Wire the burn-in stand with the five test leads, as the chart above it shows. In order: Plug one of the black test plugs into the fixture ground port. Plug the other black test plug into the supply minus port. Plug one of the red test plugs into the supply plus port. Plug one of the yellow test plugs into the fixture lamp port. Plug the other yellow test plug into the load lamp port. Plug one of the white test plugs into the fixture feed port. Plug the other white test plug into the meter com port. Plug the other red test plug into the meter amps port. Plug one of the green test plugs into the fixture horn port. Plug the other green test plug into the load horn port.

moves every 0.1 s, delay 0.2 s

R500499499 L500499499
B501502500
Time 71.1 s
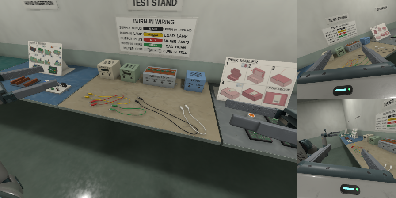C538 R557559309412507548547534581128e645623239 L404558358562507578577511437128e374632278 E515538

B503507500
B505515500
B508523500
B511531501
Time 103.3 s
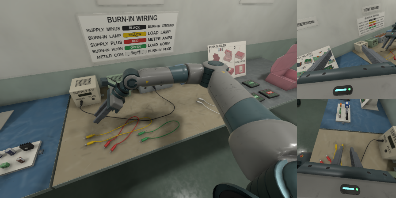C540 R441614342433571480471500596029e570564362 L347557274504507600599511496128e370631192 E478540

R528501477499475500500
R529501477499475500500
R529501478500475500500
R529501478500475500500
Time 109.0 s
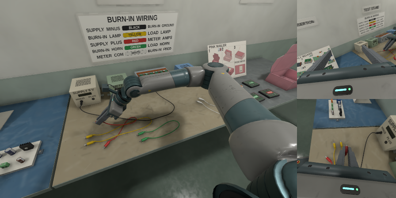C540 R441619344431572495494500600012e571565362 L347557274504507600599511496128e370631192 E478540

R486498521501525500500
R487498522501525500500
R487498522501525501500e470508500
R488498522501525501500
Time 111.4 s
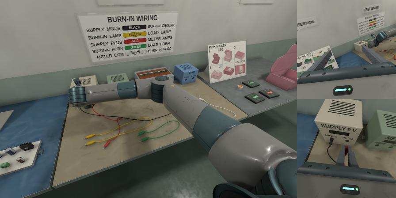C540 R417627387476572565594500535012e518577354 L347557274504507600599511496128e371631192 E478540

hold
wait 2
R499499504
R497498508
R496498511
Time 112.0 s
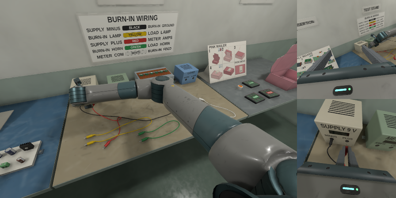C540 R417627387476572565594500535012e518577354 L347557274504507600599511496128e371631192 E478540

R496498511
R496499511
R496499512
R496499513
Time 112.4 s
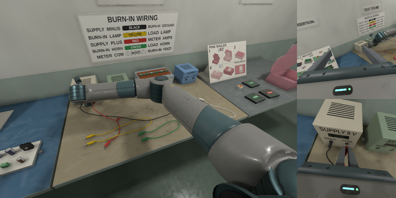C540 R416627391476572565594500535012e517577353 L347557274504507600599511496128e371631192 E478540

R496499514
R497499511
hold
R500499504
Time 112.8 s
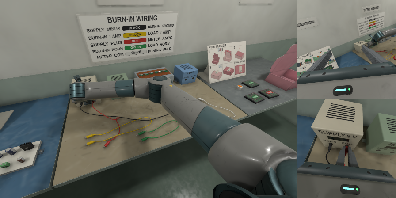C540 R414627394476573564594499535012e516576353 L347557274504507600599511496128e370631192 E478540

R501498501
R502498499
R502498498
R502498498
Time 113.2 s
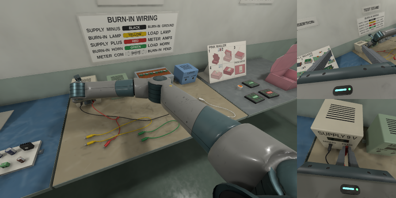C540 R414627394476573564594500535012e516576353 L347557274504507600599511496128e370631192 E478540

R502498498
hold
hold
R502498498500500500517
hold
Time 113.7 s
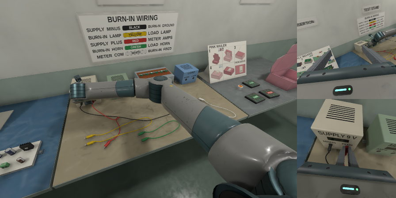C540 R415627394476572565594500535012e517576353 L347557274504507600599511496128e371631192 E478540

hold
hold
R502494497
R503486493
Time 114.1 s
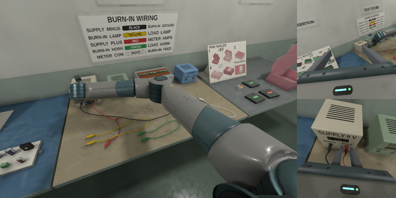C540 R415627394476572565594500535029e516576353 L347557274504507600599511496128e371631192 E478540

R506475487
R508466482500499500500
R509463476500495500500
R510465471500489500500e519479510
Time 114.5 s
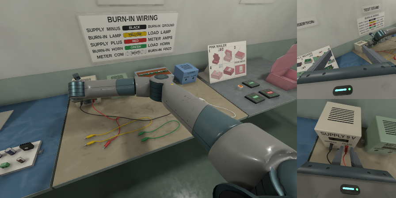C540 R416622391476572565594500535029e517575353 L347557274504507600599511496128e371631192 E478540

R511473470500483500500e525485511
R510484471500479500500e531492511
R509494473499477500500e533499510
R507500474499475500500e533500509
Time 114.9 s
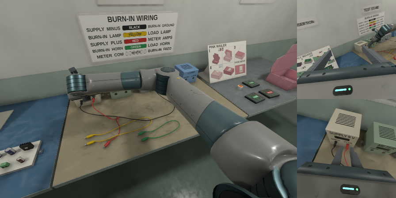C540 R419612382468572562589500547029e523568357 L347557274504507600599511496128e371631192 E478540

R507502475499475500500e533501508
R507501475500475500500e533502507
R508501474500475500500
R508502474500475500500
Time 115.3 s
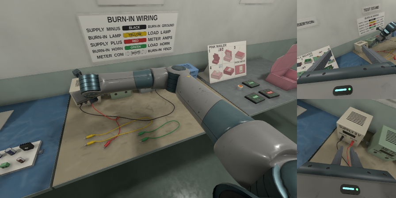C540 R420612374452572551573500569029e534568360 L347557274504507600599511496128e371631192 E478540

R508502474499475500500
R509502474499475500500
R509501474499475500500
R509501474500475500500
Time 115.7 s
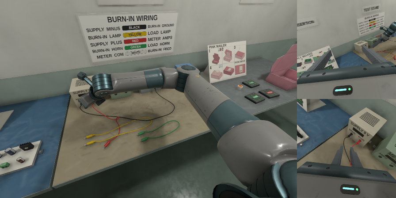C540 R423612366441572536551500586029e544569362 L347557274504507600599511496128e370631192 E478540

R509501473500475500500
R509501473500475500500e520495501
R510501473499475500500e519494501
R511501474499475500500e517493501
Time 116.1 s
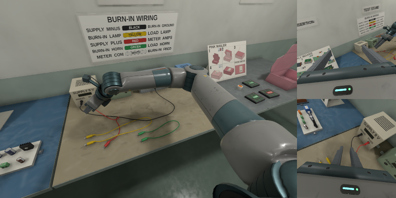C540 R425613358433572518525499597029e553569362 L347557274504507600599511496128e370631192 E478540

R511501473499475500500
R511501473500475500500
R511502473500475500500
R511503474500475500500
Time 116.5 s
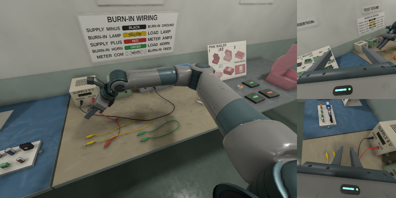C540 R428614349431572498497500600029e558567363 L347557274504507600599511496128e370631192 E478540

R511504476499477500500
R511506478499479500500
R510511481500483500500
R508517486500487500500
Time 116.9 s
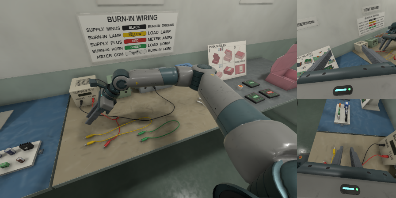C540 R431615341434573480471500596029e560568362 L347557274504507600599511496128e370631192 E478540

R505521490500491500500
R503519495
R502514498
R501508499
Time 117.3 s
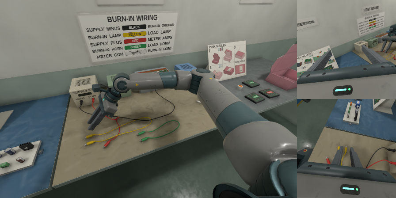C540 R433620337438573470457500590029e560572362 L347557274504507600599511496128e370631192 E478540

hold
hold
hold
hold
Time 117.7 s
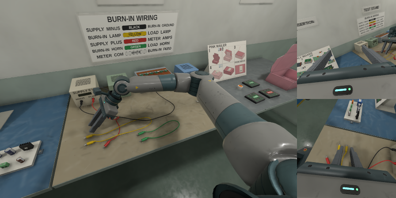C540 R433624336438572470456500590029e560575362 L347557274504507600599511496128e370631192 E478540

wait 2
R496507498
R490516496
R486525494
R485528493500501501500e485515497
R490526496
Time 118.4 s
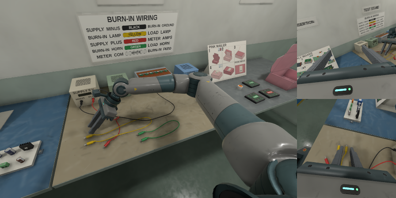C540 R431627336438573470456500590029e559576361 L347557274504507600599511496128e370631192 E478540

R495522497
R499514499
hold
hold
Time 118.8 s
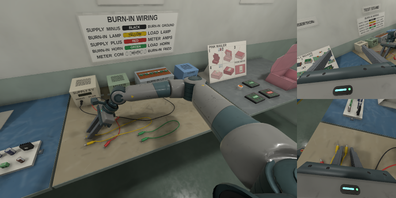C540 R428635334437572470457500590029e555581360 L347557274504507600599511496128e370631192 E478540

hold
R502499499500500500471
hold
hold
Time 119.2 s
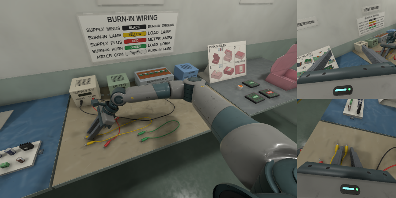C540 R428636334437572470457500590029e555582360 L347557274504507600599511496128e370631192 E478540

hold
hold
hold
R501488500
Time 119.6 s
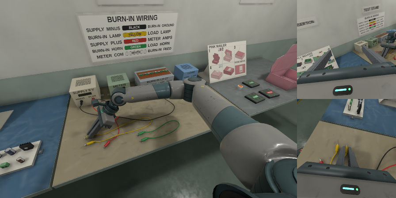C540 R428636334437572470457500590012e555582360 L347557274504507600599511496128e370631192 E478540

R501477500
R504464503500502500500
R510458506500504500500
R522459516500510500500
R535465527500515500500
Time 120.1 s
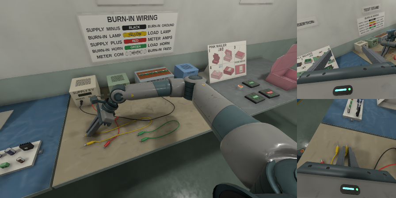C540 R428631335437572471457500591012e555579361 L347557274504507600599511496128e370631192 E478540

R546478537500520500500
R553488542500523500500e560486495
R555496544500525500500
R556498544500526500500
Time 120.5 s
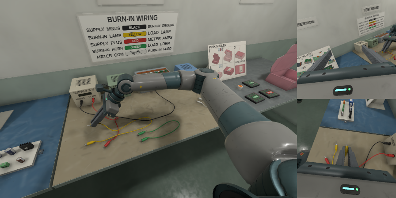C540 R437619342434572480471500596012e567571362 L347557274504507600599511496128e370631192 E478540

R556498544500526500500
R557498545500526500500
R558499545500525500500e551498482
R558499545500525500500e548497481
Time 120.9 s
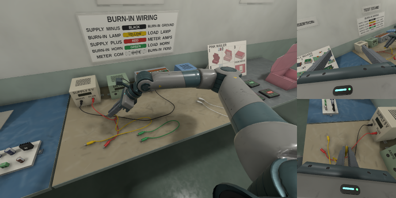C540 R455618357431572499499500600012e586569358 L347557274504507600599511496128e370631192 E478540

R559499545500525500500e545497480
R559499545500526500500e540499480
R559499544500526500500e537499480
R559498544501526500500e535499480
